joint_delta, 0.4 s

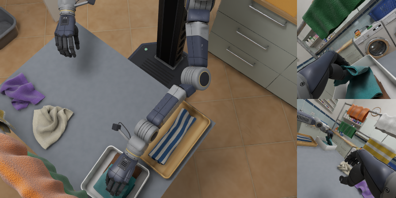R joints 67 92 -99 120 45 -20 54, 492 -103 192, 35 37 -86, 74 46 50, 50, tips 15 14 124, 21 79 126, 4 80 126, -12 80 121, -27 82 110. L joints 33 62 -50 46 32 -25 10, 797 347 116, 54 4 -84, -84 -6 -54, 0, tips 13 -44 123, 23 -55 127, 4 -63 126, -12 -72 121, -27 -77 109. Torso joints 541. Base. Camera 766 494 1099, -30 -23 -93, -61 79 0

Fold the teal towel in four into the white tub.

R500500500500500500500499t500499500i500500500m499500500r500500500l500500500 L513468508534459503521499t507470484i496524489m500501500r500501501l500500500 B500500500
